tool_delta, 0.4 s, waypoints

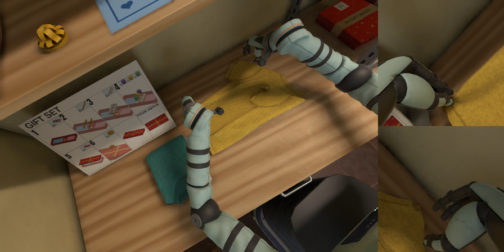R 150 561 494, -5 99 10, -48 -11 87, 35, tips 10 15 104, 22 64 107, 1 62 107. L -98 600 303, -7 99 14, 48 15 -86, 0, tips 12 -34 105, 19 -43 106, 3 -42 106. Base. Camera 655, -16 92 35, 99 17 0

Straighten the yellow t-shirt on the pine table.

R510528550509500500504t503500501i496501498m502504499 L500500500t507457471i495530481m502517489
